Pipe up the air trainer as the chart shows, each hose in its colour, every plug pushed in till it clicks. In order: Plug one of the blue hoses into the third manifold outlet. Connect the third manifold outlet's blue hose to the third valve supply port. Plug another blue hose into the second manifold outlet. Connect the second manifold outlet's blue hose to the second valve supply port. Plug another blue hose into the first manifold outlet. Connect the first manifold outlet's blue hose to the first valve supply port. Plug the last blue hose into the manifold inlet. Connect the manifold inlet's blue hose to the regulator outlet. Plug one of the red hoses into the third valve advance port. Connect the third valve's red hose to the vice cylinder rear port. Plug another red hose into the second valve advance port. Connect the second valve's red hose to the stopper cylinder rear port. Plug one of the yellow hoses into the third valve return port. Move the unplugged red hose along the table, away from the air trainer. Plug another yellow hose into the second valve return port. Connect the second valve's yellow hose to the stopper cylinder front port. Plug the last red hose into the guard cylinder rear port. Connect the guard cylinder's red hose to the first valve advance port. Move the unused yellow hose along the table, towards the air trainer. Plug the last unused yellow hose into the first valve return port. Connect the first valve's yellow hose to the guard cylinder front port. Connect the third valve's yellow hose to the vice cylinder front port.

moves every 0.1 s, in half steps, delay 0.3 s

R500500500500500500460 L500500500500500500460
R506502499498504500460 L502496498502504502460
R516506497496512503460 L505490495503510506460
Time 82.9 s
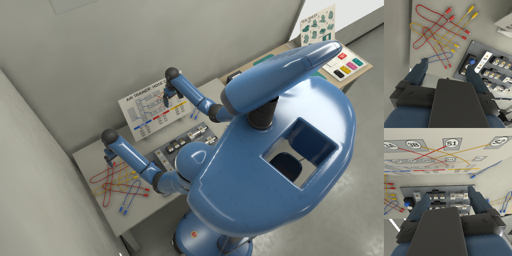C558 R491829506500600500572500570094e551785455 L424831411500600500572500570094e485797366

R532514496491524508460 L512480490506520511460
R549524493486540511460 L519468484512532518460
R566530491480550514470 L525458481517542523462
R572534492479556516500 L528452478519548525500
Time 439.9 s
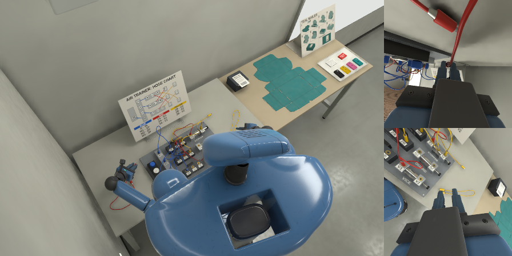C558 R586841463453574548510451586022e601852378 L436877424534560573410497544012e486851344

L503360475547506509500
L505358475549508509500
L507358474547510511500
L507358472542512518500
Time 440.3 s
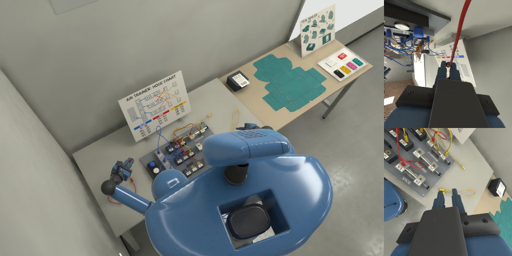C558 R586841462452574548510451586022e601852378 L435849419531541586412479542012e488851342

L507360474537510525500
L508362476534508530500
L506364478534504530500
R500500500 L507366482535504524500
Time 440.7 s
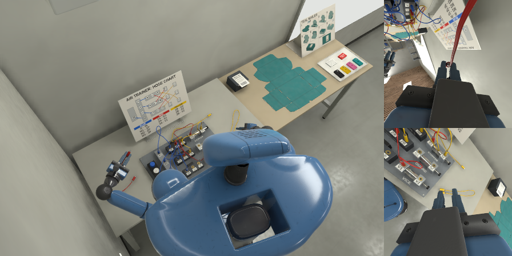C558 R586841462452574548510451586022e601852378 L437818413534514593418456537012e483851342

L507372484538506517500
L506378487538506509500
L506382489538508505500
L506386491534508508500
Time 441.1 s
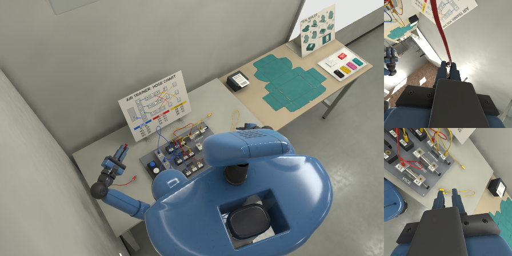C558 R586841463452574548510451586022e601852377 L439788409537498593431432526012e471848343

L506388491531506510500
L507388493527504515500
L505386495526504517500
L505384495527502515500
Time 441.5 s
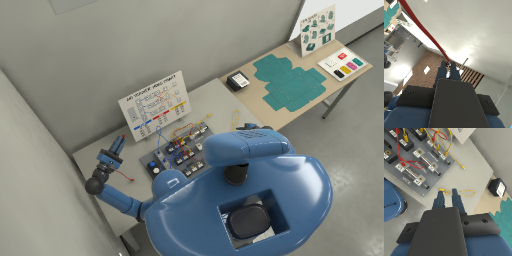C558 R586841463452574548510451586022e601852377 L440763406543477588437423510012e459843346

L505386495530500508500
L504396497531500502500
L504412497528500497500
L502438498517500495500
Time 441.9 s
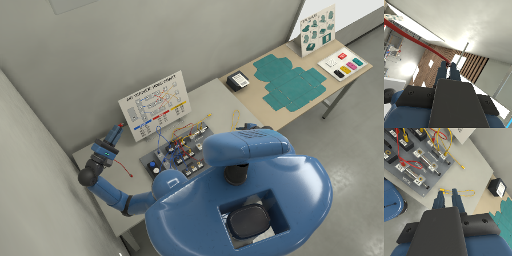C558 R586841463452574548510451586022e601852377 L442738405549466581447415496012e442832351

L500462498509500496500
L500482498
hold
hold
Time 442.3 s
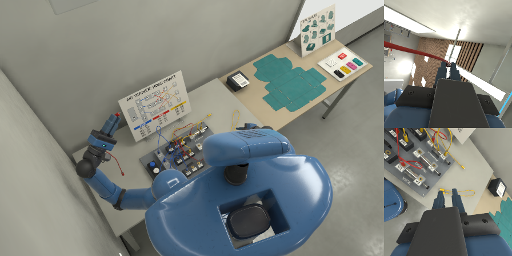C558 R586841463452574548510451586022e601852377 L443720404549452573447417481012e435825355

hold
hold
hold
hold
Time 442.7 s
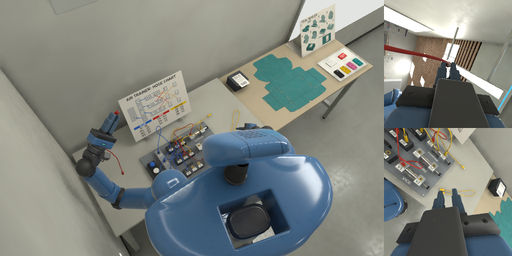C558 R586841462453574548510451586022e601852377 L442717404548450572446418479012e434824356

hold
hold
hold
hold
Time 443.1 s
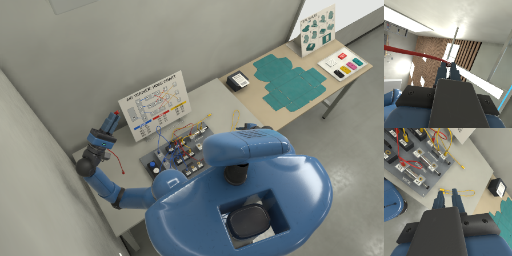C558 R586841463453574548510451586022e601852377 L443717404548450572446418479012e434824356

hold
hold
hold
hold
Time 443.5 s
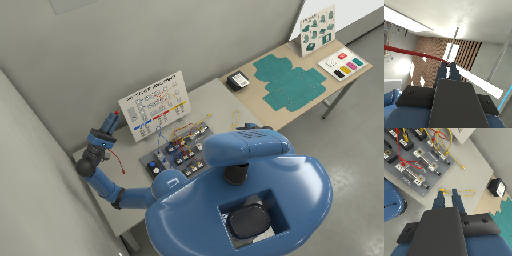C558 R586841463453574548510451586022e601852377 L442717404548450572446418479012e434824356

hold
hold
hold
hold
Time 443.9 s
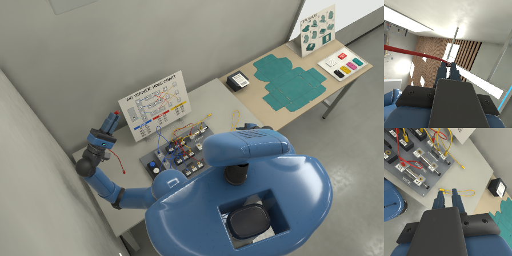C558 R586841463453574548510451586022e601852377 L442717404548450572446418479012e434824356

hold
hold
hold
hold
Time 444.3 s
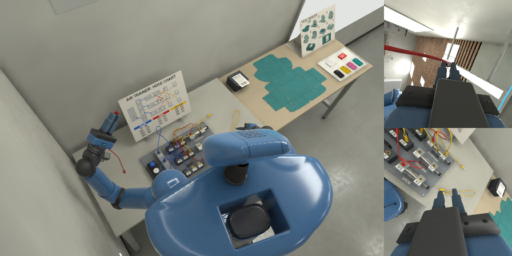C558 R586841463453574548510451586022e601852377 L442717404548450572446418479012e434824356

L503498504
L507496507
L516492511
L525488515
L535486524
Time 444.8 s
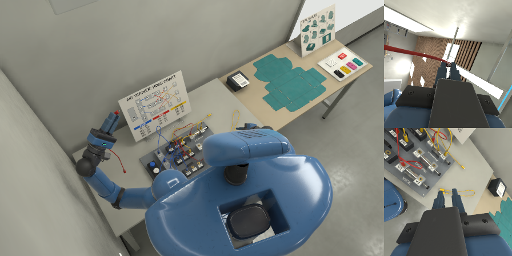C558 R586841463453574548510451586022e601852377 L443717404548450572446418479012e434824356

L543484531500500502500
L553482535501500504500
L561482541503502507500
L572480547507504517500
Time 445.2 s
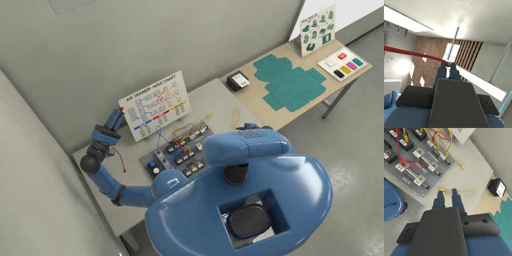C558 R586841462453574548510451586022e601852377 L448715408548450572446418479012e434823360

L584480553508510523500
L593480558510518520500
L602480562509528515500
L611482568507536507500
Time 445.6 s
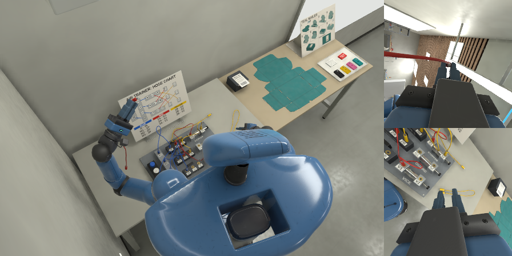C558 R586841462453574548510451586022e601852377 L461711417553452570452415478012e436819373

L618482573504540501500
L621484579500542498500
L623488580496538499500
L622494583494530499500
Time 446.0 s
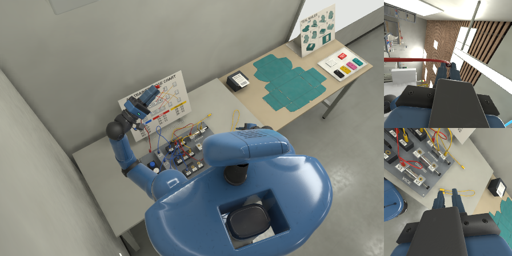C558 R586841463453574548510451586022e601852377 L484707431571454554457412480012e447813394

L619498587492522500500
L615502592493508503500
L616508596496492511500
L615514598499480516500
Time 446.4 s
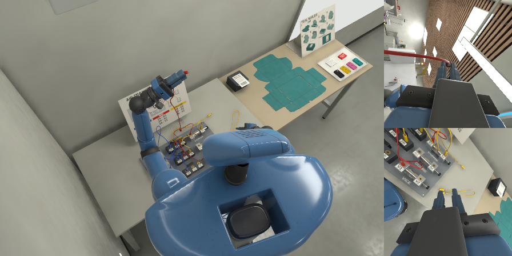C558 R586841463453574548510451586022e601852377 L511704449583454532453412495012e470808411

L611518601500472520500
L607524604499466525500
L605530604499464527500
L599538601499462527500
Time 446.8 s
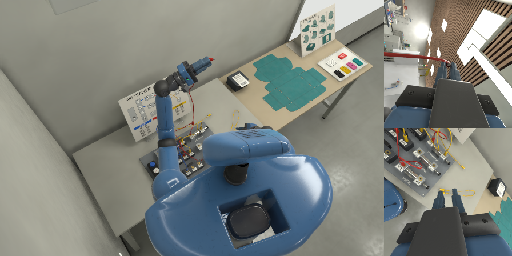C558 R586841463453574548510451586022e601852377 L537706469585461535459409496012e490803419

L590548599501462526500
L581556592503462528500
L573560584507462527500
L563562573510464529500
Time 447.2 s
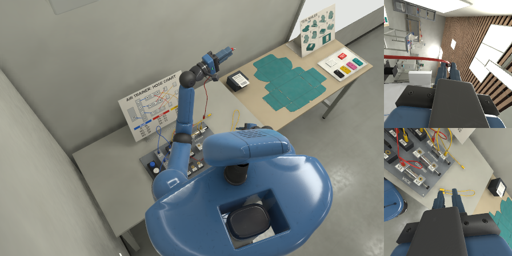C558 R586841463453574548510451586022e601852377 L561712492579476556479403488012e509796421

L557564564508470531500
L550562558504476532500
L540560551502482530500
L532558541501486528500
